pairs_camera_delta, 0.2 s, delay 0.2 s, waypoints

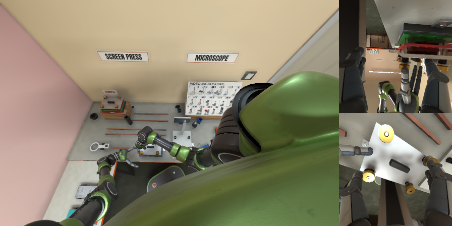R -177 266 902, 15 44 89, 82 -55 14, 126, tips 0 -82 142, 12 74 147, -12 74 146. L -250 345 901, 92 22 33, 3 -86 50, 126, tips 0 75 145, 12 -74 147, -12 -74 147. Base. Camera 1021, 0 -52 -85

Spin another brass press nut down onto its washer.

R: position x=+26 y=-7 z=+6 rotation rx=+0.1 ry=+0.1 rz=+0.4 thumb thumb_x=+0 thumb_y=+8 thumb_z=+4 index index_x=+0 index_y=+0 index_z=+0 middle middle_x=+0 middle_y=+0 middle_z=+0 | L: position x=+0 y=+1 z=+1 rotation rx=-1.3 ry=-1.1 rz=-0.1 grip=-1 thumb thumb_x=+0 thumb_y=-1 thumb_z=+0 index index_x=+0 index_y=+0 index_z=+0 middle middle_x=+0 middle_y=+0 middle_z=+0 | base forward=+0 left=+0 turn_left=+0.0
